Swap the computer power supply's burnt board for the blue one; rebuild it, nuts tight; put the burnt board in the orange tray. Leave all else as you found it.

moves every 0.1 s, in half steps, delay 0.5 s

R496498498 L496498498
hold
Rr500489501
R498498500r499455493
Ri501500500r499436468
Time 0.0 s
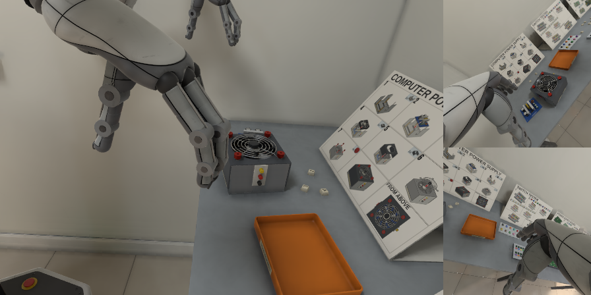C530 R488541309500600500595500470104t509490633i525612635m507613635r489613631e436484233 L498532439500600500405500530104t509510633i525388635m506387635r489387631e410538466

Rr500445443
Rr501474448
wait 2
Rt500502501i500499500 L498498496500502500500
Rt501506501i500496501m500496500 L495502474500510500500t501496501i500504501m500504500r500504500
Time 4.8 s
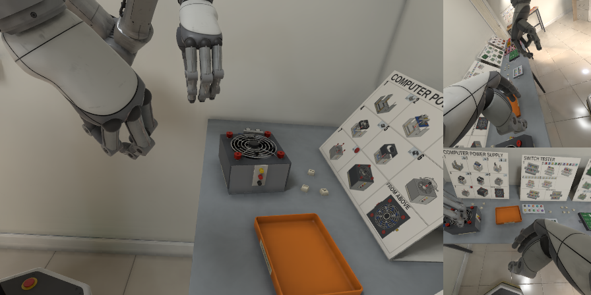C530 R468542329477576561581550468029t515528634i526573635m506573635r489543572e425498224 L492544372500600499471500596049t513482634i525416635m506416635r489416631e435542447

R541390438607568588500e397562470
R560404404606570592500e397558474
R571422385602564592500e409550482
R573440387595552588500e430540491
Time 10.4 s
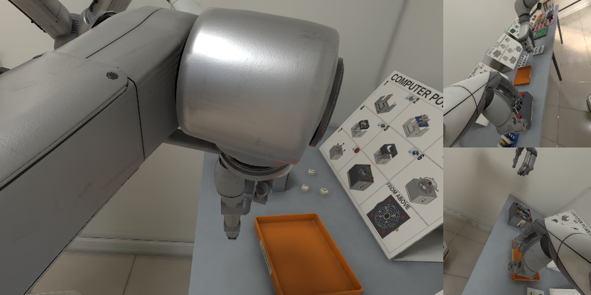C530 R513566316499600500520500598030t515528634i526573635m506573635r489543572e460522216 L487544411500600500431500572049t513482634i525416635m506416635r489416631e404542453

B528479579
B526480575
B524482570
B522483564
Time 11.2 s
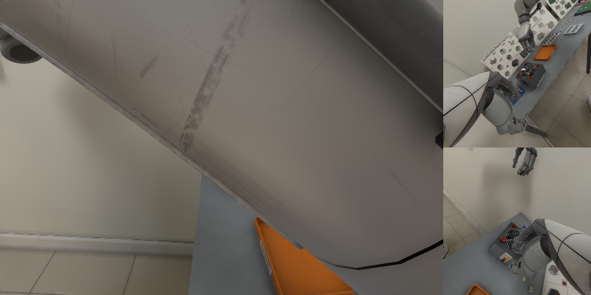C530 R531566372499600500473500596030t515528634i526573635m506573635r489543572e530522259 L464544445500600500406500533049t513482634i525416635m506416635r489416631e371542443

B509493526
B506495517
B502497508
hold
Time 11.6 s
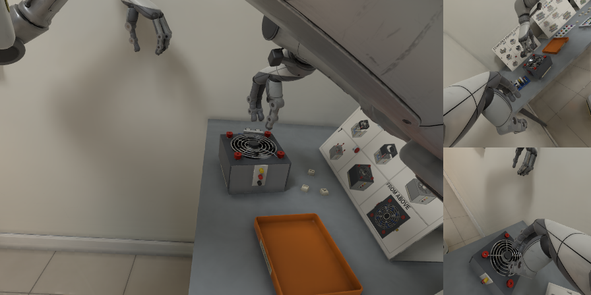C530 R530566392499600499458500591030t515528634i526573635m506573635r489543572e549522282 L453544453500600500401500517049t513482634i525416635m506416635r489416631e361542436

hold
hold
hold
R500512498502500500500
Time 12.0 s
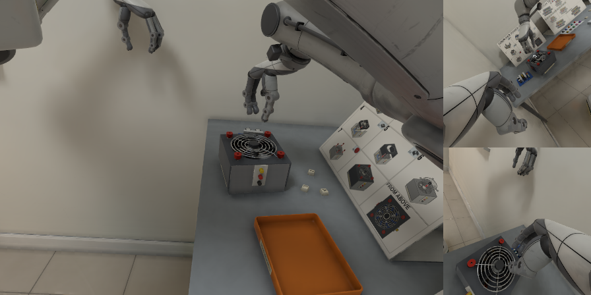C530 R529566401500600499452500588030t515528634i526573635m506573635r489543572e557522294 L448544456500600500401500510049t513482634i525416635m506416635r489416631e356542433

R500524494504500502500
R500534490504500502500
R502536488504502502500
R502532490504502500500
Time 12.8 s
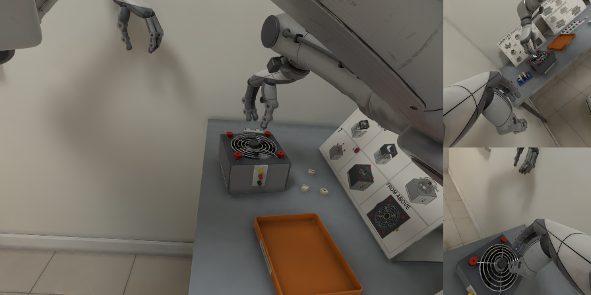C530 R529572400498600502452498588030t515528634i526573635m506573635r489543572e556524292 L448544456500600500401500510049t513482634i525416635m506416635r489416631e356542432

hold
hold
hold
hold
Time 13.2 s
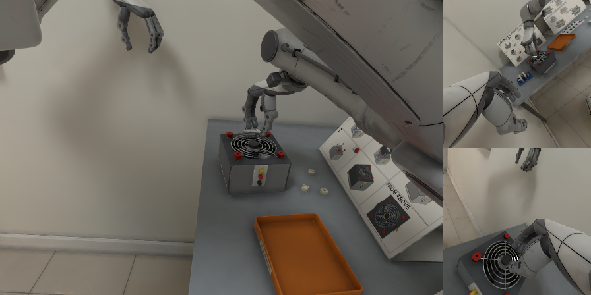C530 R530576399498600504452496588030t515528634i526573635m506573635r489543572e554526289 L448544456500600500401500510049t513482634i525416635m506416635r489416631e356542432

R493498484500514500500t500502500
R485500469500528500500t501507499i500498500m500498500r500500499
R482500459502536500500t500502500i500499500m500499500r500501500
R482500457502538500500t500504499i500499500
R484500457500538500500t500498500i500499500m500499500
R486502461500538500500
R487502465500538498500r500499500
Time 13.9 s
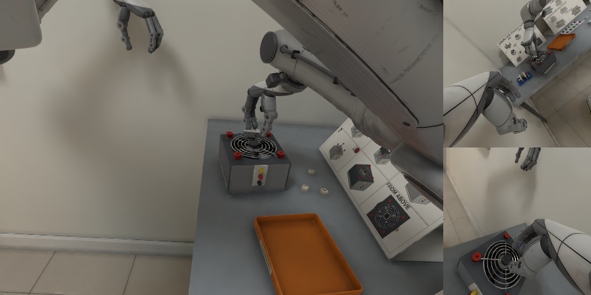C530 R529576398498600503455496589029t515528634i526573635m506573635r489543572e553527288 L448544456500600500401500510049t513482634i525416635m506416635r489416631e356542432

R487502467500538498500
R491500470498540498500
R493500474498540500500
R497500478500538500500
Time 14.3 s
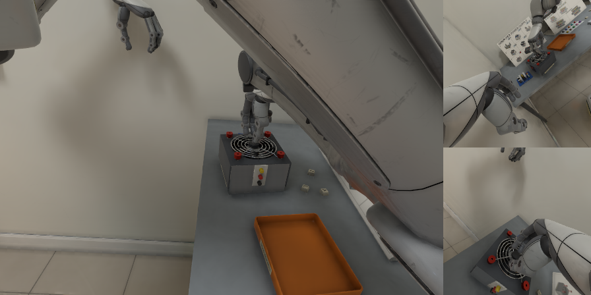C530 R526576390499600505480495598024t516533634i526572635m506572635r489544571e545535277 L447544456500600500401500510049t513482634i525416635m506416635r489416631e356542432

R499500480500538498500
R503500482498538498500
R503500484498540498500
R504500488500540500500
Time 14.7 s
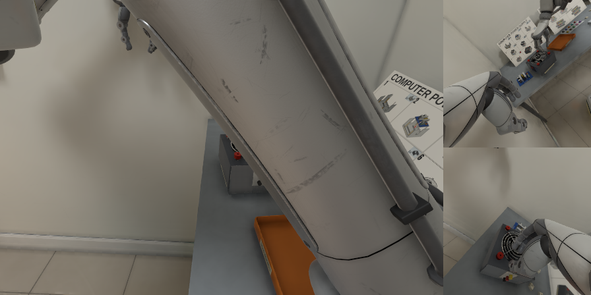C530 R524577383500600505508495600025t515530634i525571635m506571635r489543571e533544270 L447544456500600500401500510049t513482634i525416635m506416635r489416631e356542432

R506500492500538500500
R510500494498538498500
R514500499498538498500
R516500501500538500500
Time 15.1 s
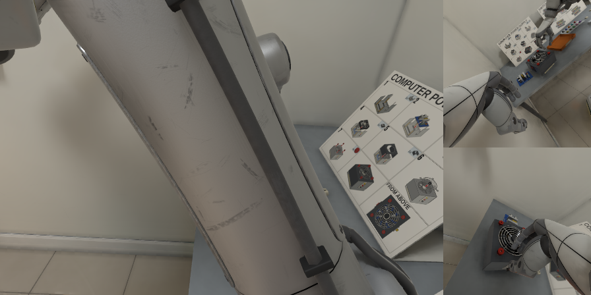C530 R524577379501600505535495594025t515530634i525571635m506571635r489543571e522551269 L447544456500600500401500510049t513482634i525416635m506416635r489416631e356542432

R518500503500540500500
R520500507498540498500
R520498511498538498500
R523498513498538498500
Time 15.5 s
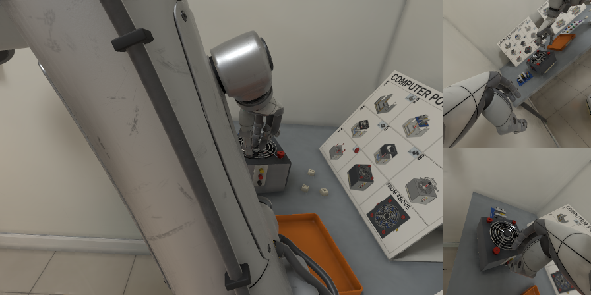C530 R526577377502600504563496578025t515530634i525571635m506571635r489543571e510559274 L447544456500600500401500510049t513482634i525416635m506416635r489416631e356542432

R527500515500538500500
R529498519500538500500e491506564
R531498521498538498500e495502568
R533498525498538498500e497500572
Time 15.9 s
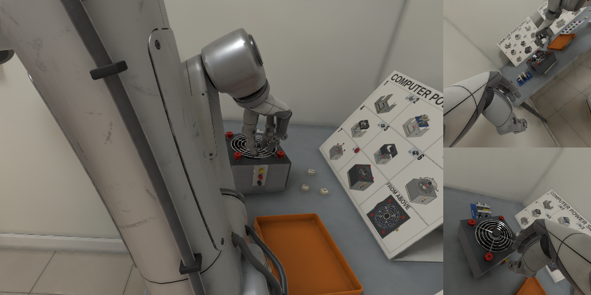C530 R530577378503600503582496557025t515530634i525571635m506571635r489543571e503563283 L447544456500600500401500510049t513482634i525416635m506416635r489416631e356542432

R533500527500538500500e497496570
R529498523500532500500
R523498517500524498500
R514498509500516498500
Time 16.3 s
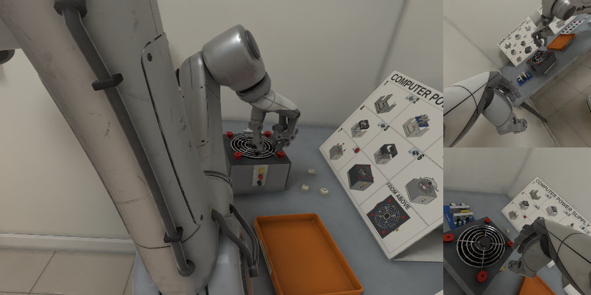C530 R536577382504600502594496533025t515530634i525571635m506571635r489543571e500565295 L447544456500600500401500510049t513482634i525416635m506416635r489416631e356542432

R506498502
R502498498500502500500
hold
hold
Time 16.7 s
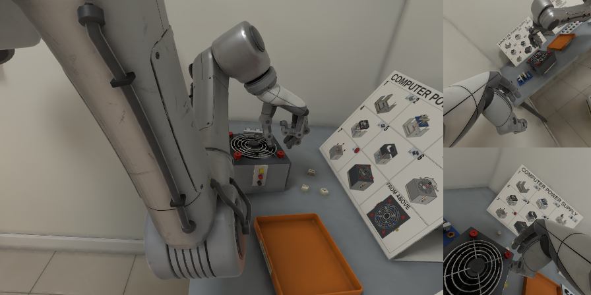C530 R542577387504600501599496510025t515530634i525571635m506571635r489543571e500564305 L447544456500600500401500510049t513482634i525416635m506416635r489416631e356542432

hold
hold
R500514498
R500530498
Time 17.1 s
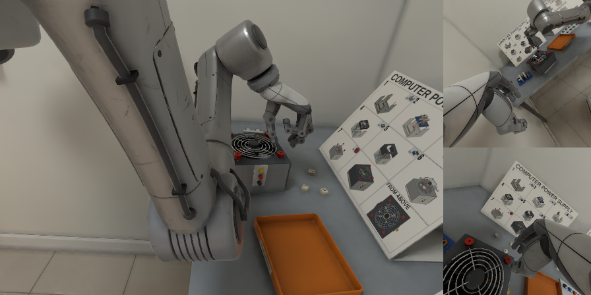C530 R544577388504600500600496503025t515530634i525571635m506571635r489543571e499564309 L447544456500600500401500510049t513482634i525416635m506416635r489416631e356542432

R500534498
R500526498
R500516496
hold
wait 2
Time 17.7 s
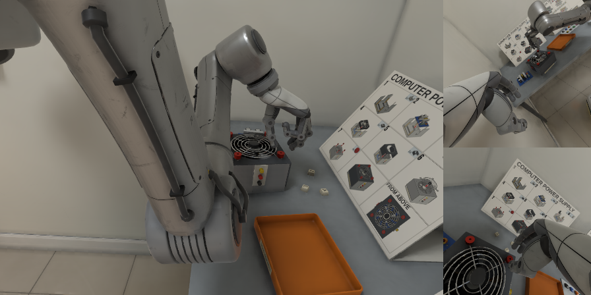C530 R544580388504600500600496503025t515530634i525571635m506571635r489543571e499564308 L447544456500600500401500510049t513482634i525416635m506416635r489416631e356542432

R500500498500498500500t500502500i500497500m500497500
R500502498500496500500t501504500i500495500m500496500
R500502498500494500500m500495500
R502502498500494498500t501504500i500495500m500495500
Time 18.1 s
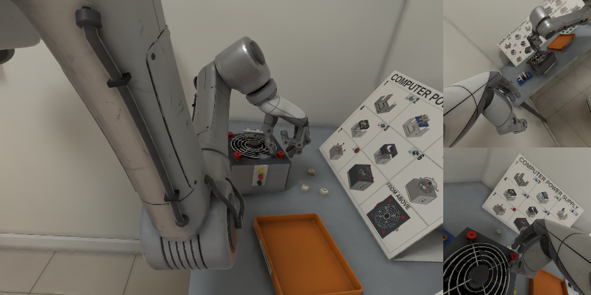C530 R544584388504600500600496503025t515531634i525571635m506571635r489543571e498564307 L447544456500600500401500510049t513482634i525416635m506416635r489416631e356542432

R502502496500492498500t501504500i500495500m500495500
R502502496500484500500t501505500i500495500m500495500
R502504496500464500500t501505500i500496500e532496457
R502500496502442500500t500501500i500499500m501500500
R502500496502420500500t500505498i499498499m500499499r500500499
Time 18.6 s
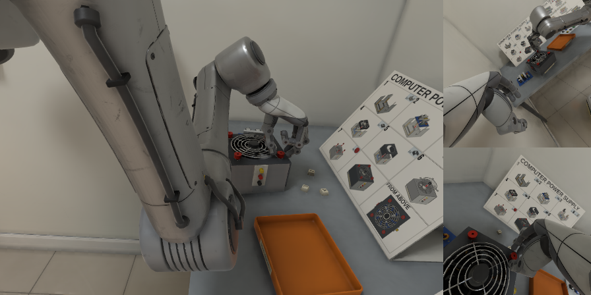C530 R544584388504600500600496505020t515532634i526567635m506568635r489543571e498564306 L447544456500600500401500510049t513482634i525416635m506416635r489416631e356542432

R502500496500404500500t501510496i499496498m500497498r500500497e588462403
R500498496500398500500t501512496i499495498m500496498
R500496496502396502500t501512497r500500497
R502496498502396504500t501511497r500500497
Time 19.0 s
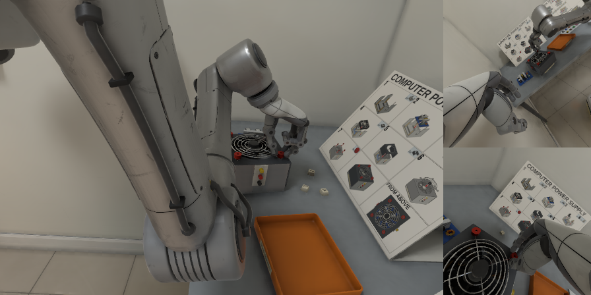C530 R544585388505600500598495519012t516535635i526562636m506562635r489543571e501564301 L447544456500600500401500510049t513482634i525416635m506416635r489416631e356542432

R502496498502396504500t501510497r500500497
R502496498502396504500t501511497r500500497
R500496498502396504500t501511497r500501497
R502498498502398502500t501511497r500501497
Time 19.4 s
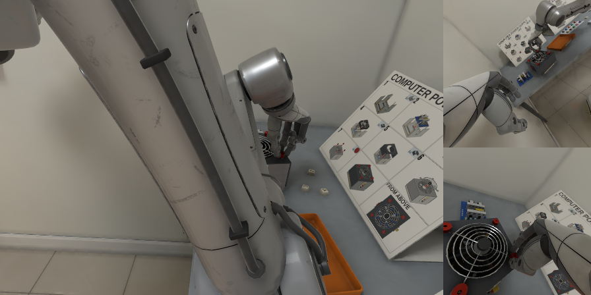C530 R544585388504600502567496574010t516536634i526562635m507562635r489543569e518557283 L447544456500600500401500510049t513482634i525416635m506416635r489416631e356542432

R502498498500398502500t501511497m499496499r500501497e579398565
R502496498500398502500t501510497
R500496500500396504500
R500496502500396504500t500509497i499494498m500495498r500501499
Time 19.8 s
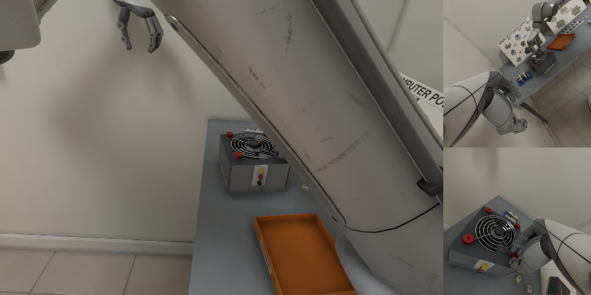C530 R544585388501600503499497600010t516536634i525561635m507562635r489543566e543536274 L448544456500600500401500510049t513482634i525416635m506416635r489416631e356542432

R498496502498396502500t500509497
R498496500498396502500t500509497r500502499
R498496500498396500500t500509498
R498496500498396500500t500509498r500501499
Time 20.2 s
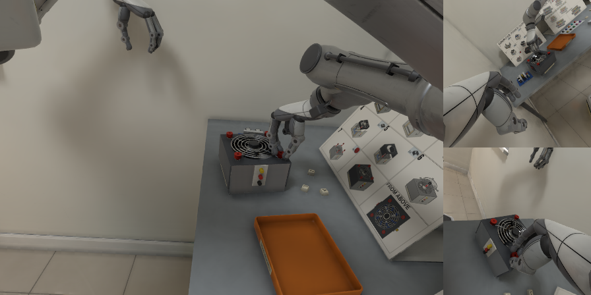C530 R544585388499600503432497574010t516537634i526562635m506563635r489544562e560515285 L447544456500600500401500510049t513482634i525416635m506416635r489416631e356542432

R498496500498398498500t500510498
R498496500496412498500t500510497i499496499
R498496500496432498500t500510497e487480568
R498496500498460500500t500510497
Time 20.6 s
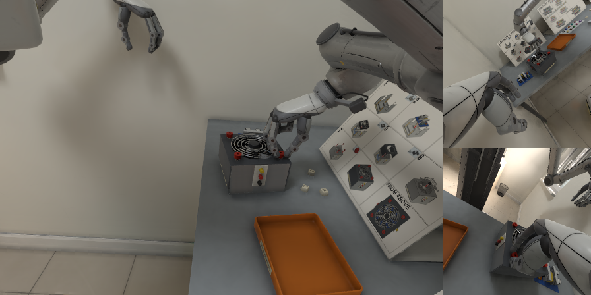C530 R544585388495600501400495499009t516537634i526562635m506563635r489546561e561512311 L448544456500600500401500510049t513482634i525416635m506416635r489416631e356542432

Rt500510497
Rt500510497
Rt500510497
R498498498500502498500t500507498i499496499m500497499
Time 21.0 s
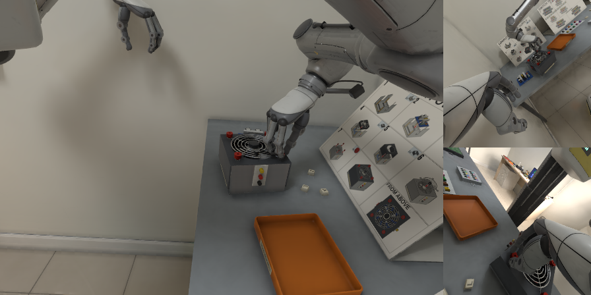C530 R544585388496600498418496443010t516536634i526561635m506562635r489547560e558511324 L447544456500600500401500510049t513482634i525416635m506416635r489416631e356542432

R498494498500514498500t500503499i500499499m500499499
R498492498500534500500t500499500i500501500m500501500
R498492498500568500500e514502457
R500496496500596500500t500499500i500501500m500502500e519504425
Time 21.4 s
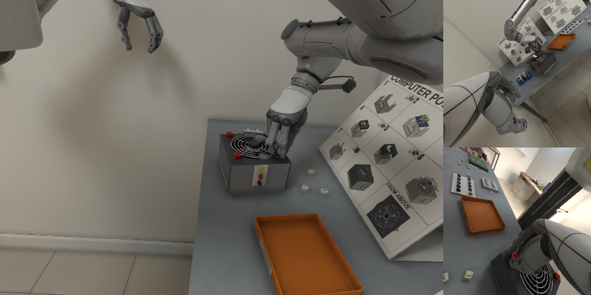C530 R544585388496600497429495429010t516537634i526562635m506562635r489547560e558509329 L448544456500600500401500510049t513482634i525416635m506416635r489416631e356542432

R500498494502610500500t500499500i500501500m500502500
R500500494502614502500t499497500i500503500m500503500
R502500494502614502500t499495500i500507500m500506500r500499503
R502500496504614500500r500499506e505502386
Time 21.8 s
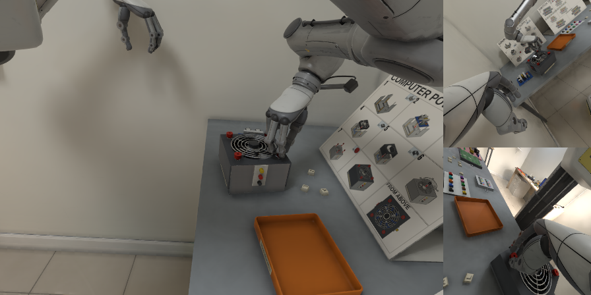C530 R544584388497600497422496438011t516536634i526562635m506562635r489547560e559509327 L447544456500600500401500510049t513482634i525416635m506416635r489416631e356542432

R500500496504612500500t500498500r500499507
R498500496504608500500r500499506e484516399
R496498498504608500500t500501500r500499505e454564406
R494498500504610500500r500498504e425606419
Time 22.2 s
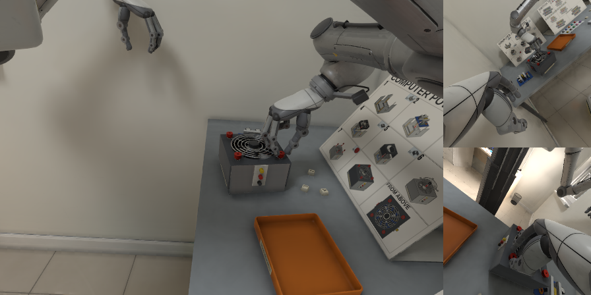C530 R544584388496600499400496507014t516534634i526564635m506565635r489547560e562510308 L448544456500600500401500510049t513482634i525416635m506416635r489416631e356542432

R494498500504612498500
R496498500504614496500
R498498500502616496500
R500500498502616496500
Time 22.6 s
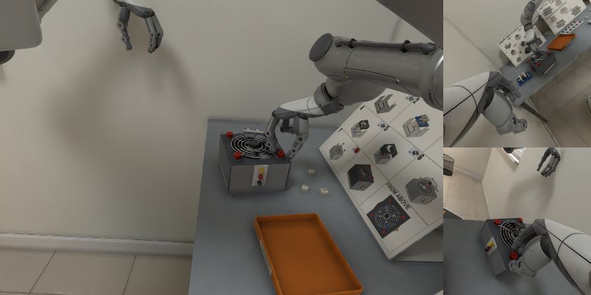C530 R544584388497600501435497576024t515530634i526570635m506570635r489545567e562511286 L448544456500600500401500510049t513482634i525416635m506416635r489416631e356542432

R498500498500614496500
R498500498498614496500
R498498500498614496500
R496500500496608496500
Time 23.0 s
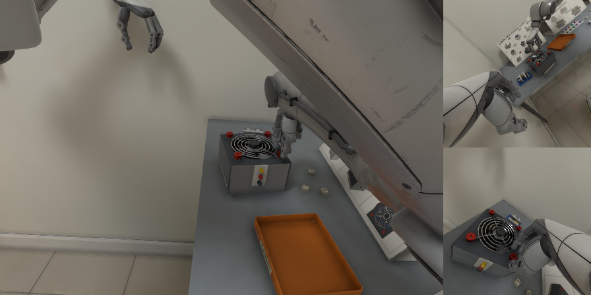C530 R544584388499600504509497600023t515531634i526570635m506570635r489543571e544535274 L448544456500600500401500510049t513482634i525416635m506416635r489416631e356542432

R494500500496574496500
hold
R500498496498506498500
Re508496502
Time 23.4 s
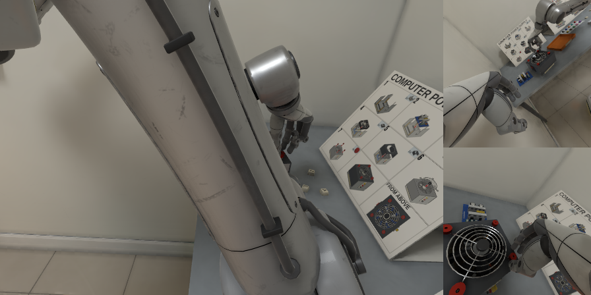C530 R544584388502600504579496561023t515531634i526570635m506570635r489543571e517558285 L447544456500600500401500510049t513482634i525416635m506416635r489416631e356542432

hold
hold
hold
hold
